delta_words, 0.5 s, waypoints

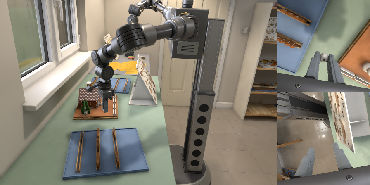R 54 295 1700, 46 84 -28, -87 49 4, 40. L -161 523 1021, -1 100 0, -40 0 92, 17. Base. Camera 636, 1 38 92, 100 -3 0

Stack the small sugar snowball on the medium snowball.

R right 0 L left 22 up 2 away 127 cw 14 close 17
